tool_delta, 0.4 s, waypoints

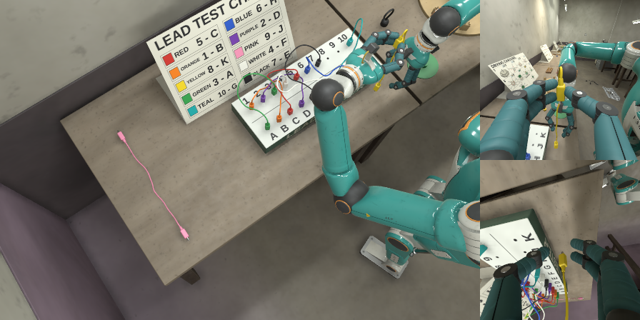R 441 1243 675, -31 94 -16, 43 -1 -90, 32, tips 0 -25 145, 12 24 147, -12 24 147. L 365 979 620, 75 14 64, 65 0 -76, 9, tips 0 15 145, 12 -11 147, -12 -11 147. Base. Camera 1351, 0 95 32, 100 0 0

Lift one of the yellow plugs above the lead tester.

R468502520499503498486t500506498i500494498m500494498 L500500500500500500491t500490496i500510496m500507497 B500500500
